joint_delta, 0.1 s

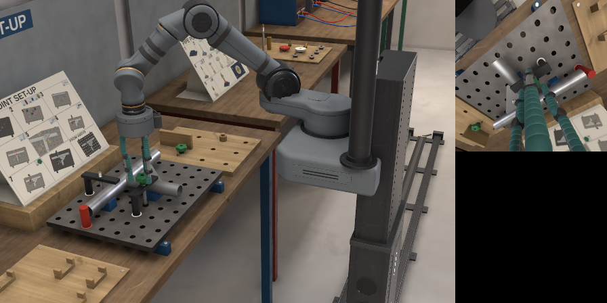R joints 8 -45 40 94 -14 54 -166, 539 218 132, -1 0 -100, -13 99 0, 48. Torso joints 860. Base. Camera -300 1414 917, 38 -81 -45, -91 -41 -4

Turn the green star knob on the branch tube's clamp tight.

R500500500500500500504480 B500500500
